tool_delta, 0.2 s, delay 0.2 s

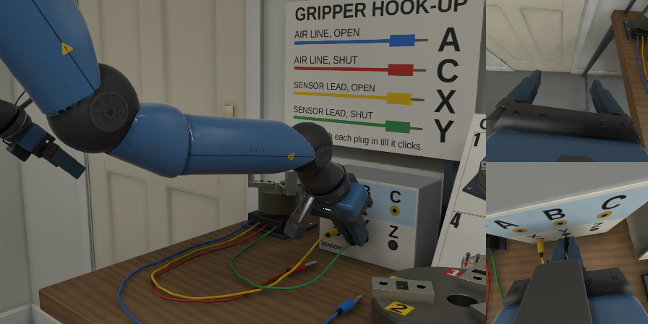R 191 301 862, 44 76 48, 73 0 -68, 10. L -369 222 1082, 52 68 52, 65 8 -76, 94. Base. Camera 1209, 0 20 98, 100 1 0

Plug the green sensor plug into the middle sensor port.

R511500508500501500490 L500500501500500500500 B500500500
